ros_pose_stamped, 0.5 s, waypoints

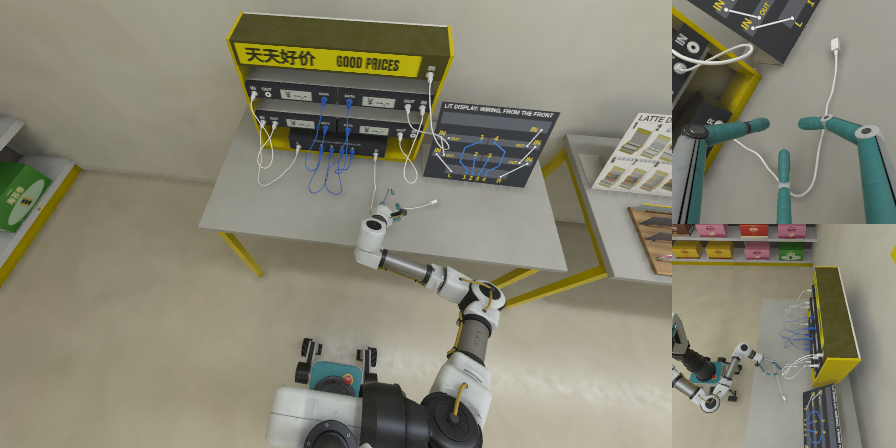R 734 -129 61, 80 -27 -54, -56 -1 -83, 42, tips 0 -27 200, 24 14 199, -24 14 200. Base. Camera 148 3 960, 45 7 -89, 14 -99 0
pose: {position: {x: 0.7336, y: -0.1294, z: 0.0613}, orientation: {x: -0.577, y: 0.660, z: -0.417, w: 0.240}}
gripper: {position: 0.0420}
thumb: {thumb_x: 0.0000, thumb_y: -0.0273, thumb_z: 0.1997}
index: {index_x: 0.0236, index_y: 0.0136, index_z: 0.1991}
middle: {middle_x: -0.0238, middle_y: 0.0140, middle_z: 0.1998}
base: {forward: 0.0000, left: 0.0000, turn_left: 0.000}

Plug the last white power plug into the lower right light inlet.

pose: {position: {x: 0.7482, y: -0.2595, z: 0.0462}, orientation: {x: -0.336, y: 0.831, z: -0.416, w: 0.151}}
gripper: {position: 0.0417}
thumb: {thumb_x: 0.0000, thumb_y: -0.0269, thumb_z: 0.1992}
index: {index_x: 0.0237, index_y: 0.0134, index_z: 0.1990}
middle: {middle_x: -0.0238, middle_y: 0.0139, middle_z: 0.1999}
